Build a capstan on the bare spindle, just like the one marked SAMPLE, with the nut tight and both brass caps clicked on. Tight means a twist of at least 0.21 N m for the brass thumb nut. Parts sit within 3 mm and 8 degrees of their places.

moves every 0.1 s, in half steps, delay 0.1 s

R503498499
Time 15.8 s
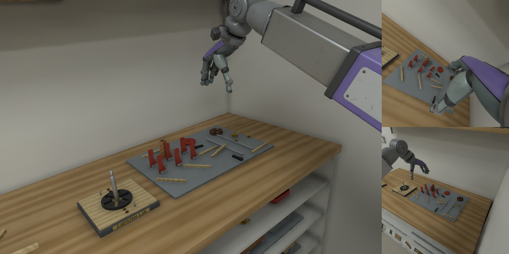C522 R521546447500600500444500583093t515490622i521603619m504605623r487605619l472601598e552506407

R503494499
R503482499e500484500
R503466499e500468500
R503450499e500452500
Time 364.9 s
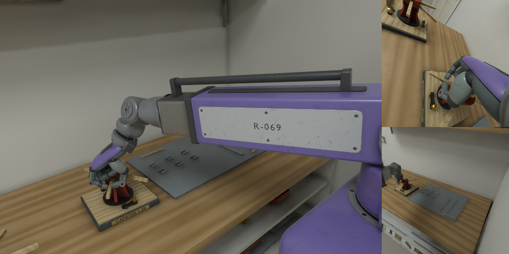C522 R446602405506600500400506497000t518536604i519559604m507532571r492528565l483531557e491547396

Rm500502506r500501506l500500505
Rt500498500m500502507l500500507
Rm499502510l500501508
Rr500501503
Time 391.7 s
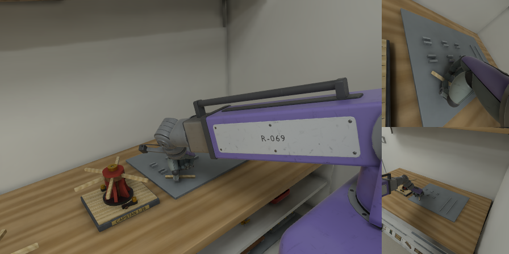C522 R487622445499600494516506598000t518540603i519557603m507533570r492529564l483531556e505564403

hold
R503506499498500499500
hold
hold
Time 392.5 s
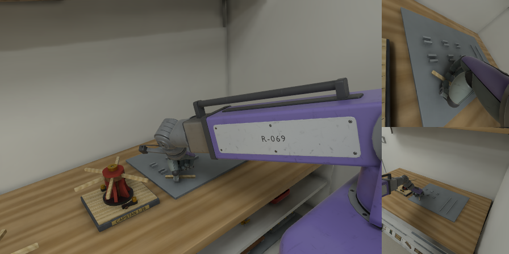C522 R487622445499600494516506598000t518540601i519558603m507533570r492528564l483531556e505564404

Rt500498501i500501500r500501500
Rt500498502i500501501
Rt500494501i499505501m500500501l500500501
Rt499492501i498507502m500501508r500500503l500500502
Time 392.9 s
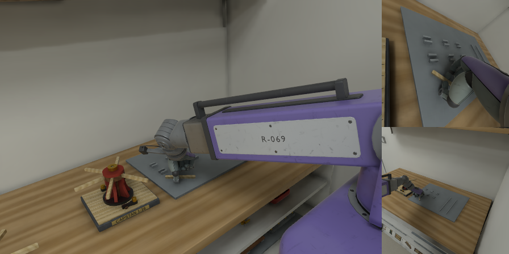C522 R487623445499600494516506598000t518538603i519559603m507533570r492529565l483531556e505565404

Ri498507502m499501511r500499506l500500509
Rt499498501i498507503m499500508r499501509l500501510
Rt500500501m500500506l500500505
Ri498506504m500501504l500500502
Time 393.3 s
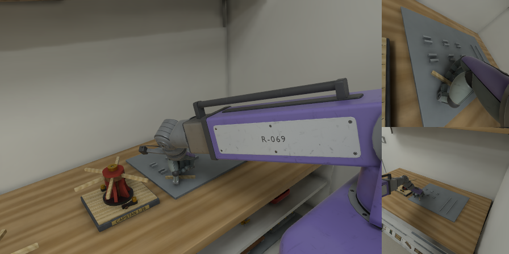C522 R487623445499600494516506598002t517531604i518563603m506533580r492529573l483531565e505564403

R502502501500500500500r500501503l500501502
Rm500501502l500501502
Ri498506504m500501502r500501502l500501502
Rm500501502r500501502l500501504
Rm500501502
Rm500501502
R504504502503496499500i498507504m500502501l500500501
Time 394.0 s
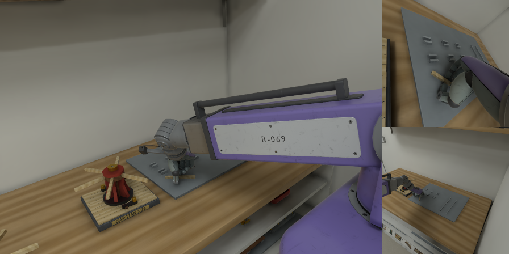C522 R487622445499600494516506599003t518531604i518564604m507535586r492531578l482533570e505564403

R504506502505492498500
R505506503507490499500
R506506501507490499500t500502500i499502502
R506506501504494500500t500505500i500496500
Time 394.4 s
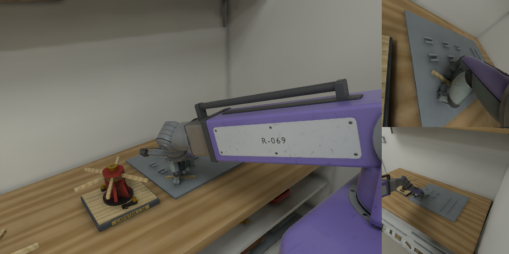C522 R487623445500600499511501599004t518531604i518564605m507536586r492531579l482532570e506565402

hold
Ri501496500
Rt500502500i501496500
Ri501496500
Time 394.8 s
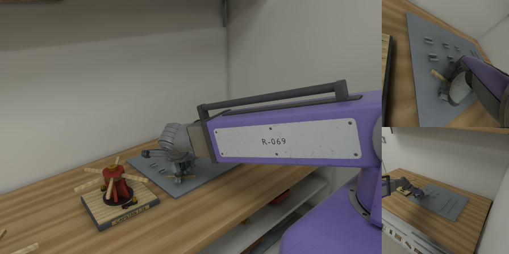C522 R488623445500600500509500600000t518536604i519560604m507537586r492531579l482532570e507566401

Rt500502500i500496499
Rt500499500i499500500
Rt500501499i500498499m500499499r500500498l500500499
Rt501503498i501497498m500498496r500499496l501499496
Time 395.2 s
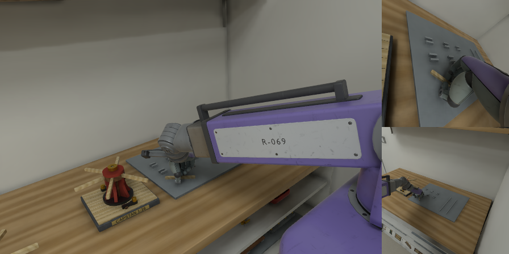C522 R488623445500600500509500600000t517537603i519557603m507537586r492531579l482532570e507566401

hold
Rt501504499i501496499m500498496r500499496l502499496
Rt500503499m500498496r500499496l502500496
Rm500499496r500499496l501500496
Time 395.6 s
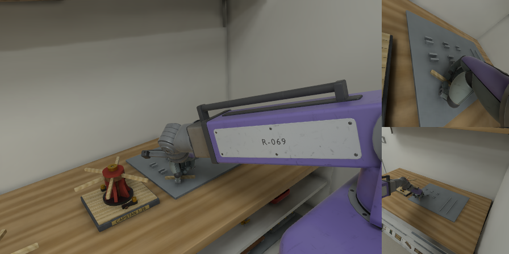C522 R488623445500600500509500600000t518538603i520557603m507534582r492530574l483531565e507566401

Ri500496498m500499496r500499496l501499496
R500502500m500499496r500499496l500499496
R502496501m500499496r500499496l500499496
R502484501m500499496r500499496
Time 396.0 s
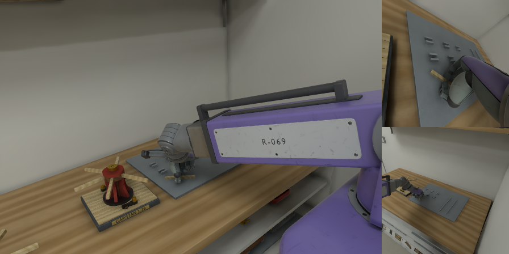C522 R488623445500600500509500600000t518538603i519556603m507533577r492529570l484530560e507566401

R502472501t500503498m500499496r500499496l500501498
R502464501
R502472501m500500497r500500497
R503486499
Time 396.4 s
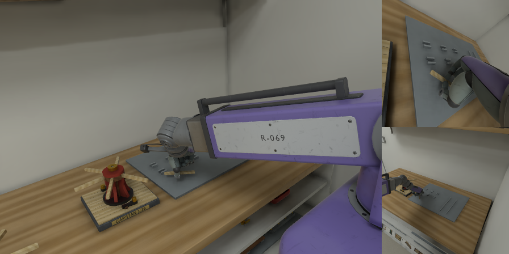C522 R488619445500600500509500600000t518538603i519557603m507532572r492528566l483531557e507562401

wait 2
R502498501
R498496499500498500500
R485488495500488500500m500500499r500501498
R464476488499474502500
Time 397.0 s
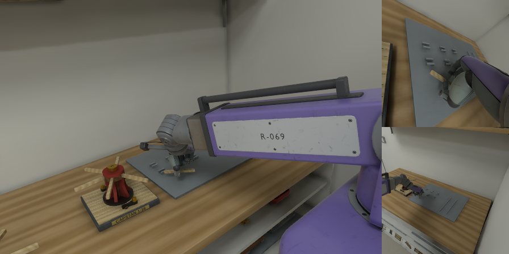C522 R488617445500600500509500600000t518538603i519557603m507532571r492528565l483531556e507561401

R433458474497452501500
R410446461496436500500
R404442456496432500500
R414446458496436500500
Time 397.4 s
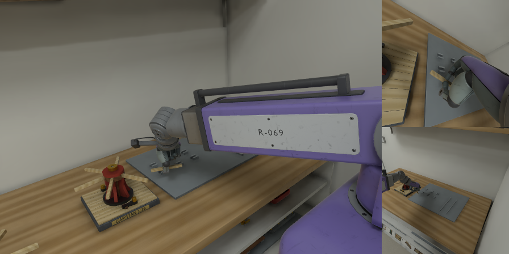C522 R476610440501600498480502598000t517538603i519557603m507532570r492529564l483531556e503555399

R438458467496452500500
R462474478497470501500
R484486491499486502500
R496494498499494502500
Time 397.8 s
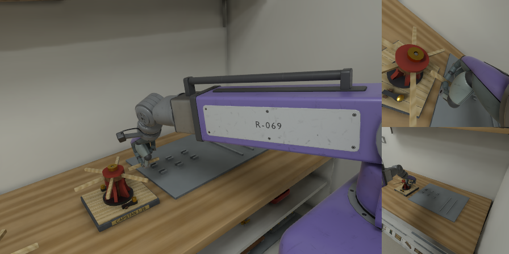C522 R462602433503600497449504586000t517538603i519557603m507532570r492529564l483531556e498548398

R502498501
hold
hold
hold
hold
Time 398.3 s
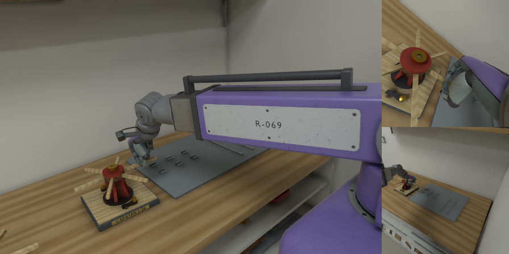C522 R461601433502600497446504584000t517538603i519557603m507532570r492529564l483531556e498547398

R498498499
R495498497499498502500
R493498497
R495498496
hold
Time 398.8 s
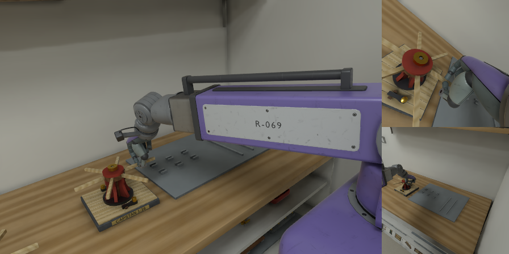C522 R460601433502600496446504584000t517538603i519557603m507532570r492529564l483531556e497547398

hold
hold
R499498497502498501500
R495498496503498499500
R495498496
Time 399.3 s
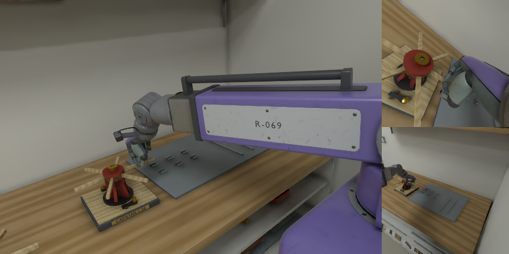C522 R459601432502600497445504584000t517538603i519557603m507532570r492529564l483531556e497547397

hold
hold
hold
R497498497
R493498492
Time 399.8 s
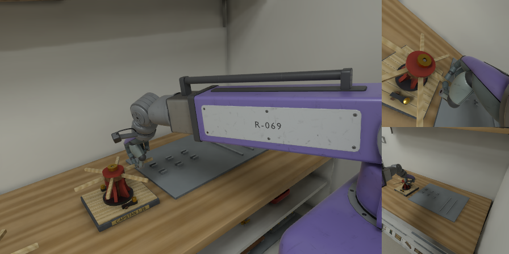C522 R459601432502600498445503583000t517538603i519557603m507532570r492529564l483531556e496547397

hold
hold
hold
R499500497
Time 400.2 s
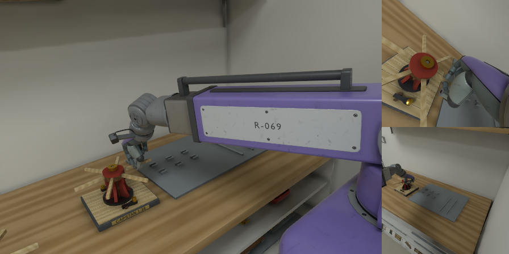C522 R457601431502600498445503583000t517538603i519557603m507532570r492529564l483531556e495547396

R495500496500502500500
R494500493
R494500493502504501500
R493500490
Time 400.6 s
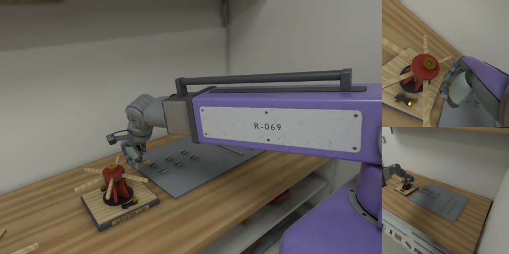C522 R456601430502600498446503584000t517538603i519557603m507532570r492529564l483531556e494548395

R493500490499504502500
hold
hold
hold
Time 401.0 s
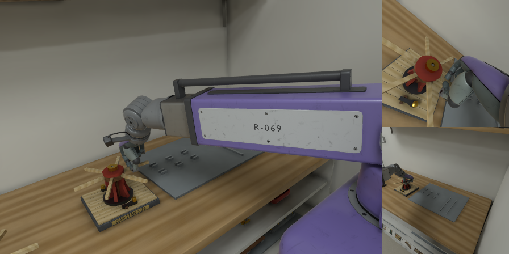C522 R455602428502600498448503585000t517538603i519557603m507532570r492529564l483531556e493548394

R501498498500502500500
R503498499500504500500
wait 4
Rt501502499
R499500497t500501500i500499500
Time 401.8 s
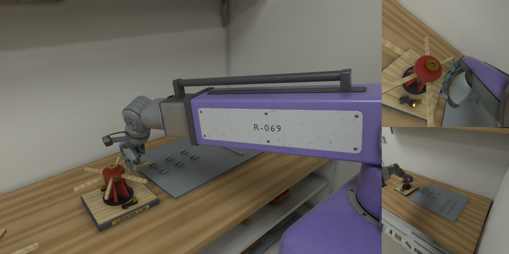C522 R455602428502600497449503586000t517538603i519557603m507532570r492529564l483531556e493548393

Rt500499500i500501500r500500501
Rr500500501
R502498501t500499500i500501500r500500499
Rt500499500r500500499
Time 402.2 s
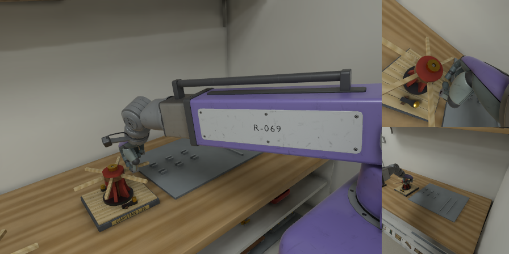C522 R455602428502600497449503586000t517537603i519558604m507532570r492529565l483531557e492548393

Rt500496500i499503500
Rt500494500i499505501m500500504r500500503l500499503
Rt500496501m500501507r499501507l499500504
Rm500500509r499501505l499500509
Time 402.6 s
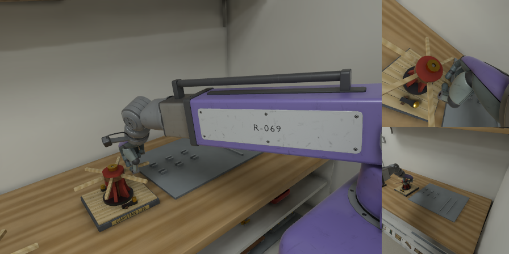C522 R455602428502600497449503586000t517532604i518562604m507532572r492529567l483531558e492548393

Rt501500500m499503510r499502508l500501507
Rr500502507l500501505
Rm500502504r500501504l500502504
Rm500501503r500501502l500501505
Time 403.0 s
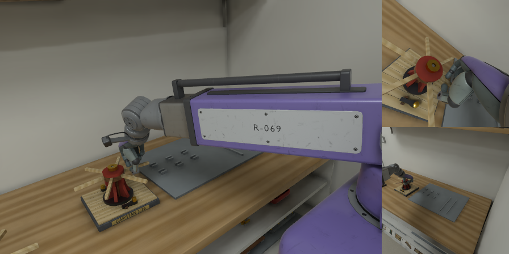C522 R455602428502600497449503586003t517532604i518564605m506535583r492531576l482532566e492548393

Rm500501503
Rm500501503r500500501
Rm500501502
hold
R502490501
R502476501
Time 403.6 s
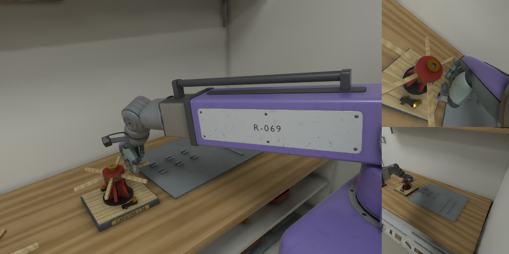C522 R455602428502600497449503586003t518532604i518564605m507536586r492531578l482532570e492548393

R497470516500486500500
R486476544502464501500
R480488572502444501500
R479500585502434501500
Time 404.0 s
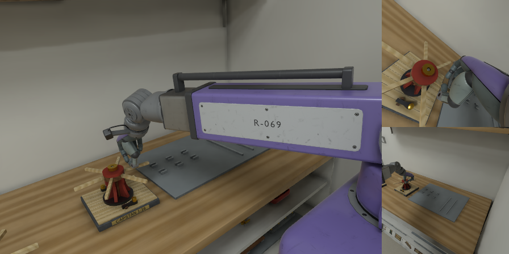C522 R454597432502600498441503580003t518532604i518564605m507536586r492531578l482532570e493545398

R483508589501430503500
R490512590501428503500
R498516590501428503500
R506518588500426504500
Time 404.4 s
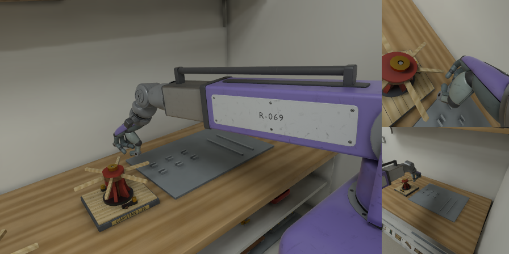C522 R450599449503600500411503545003t518532604i518564605m507536586r492531578l482532570e493546422

R513518583500432504500
R518514572498442504500
R519512555499456502500
R514508537499470502500
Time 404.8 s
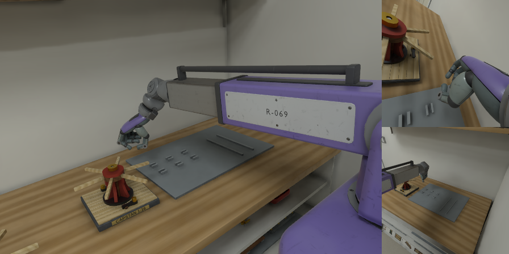C522 R451602465501600501400501500003t518532604i518564605m507536586r492531578l482532570e494550448

R509504519500482500500
R506500507
R504498500500498500500
hold
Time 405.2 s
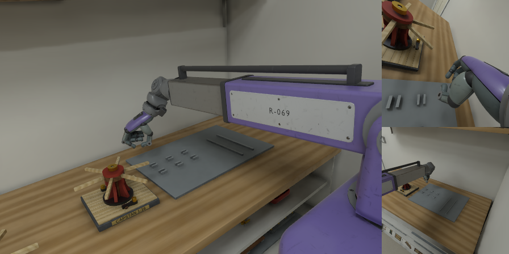C522 R453604470500600500401500485003t518532604i518564605m507536586r492531578l482532570e494551457

hold
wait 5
R501498498
hold
hold
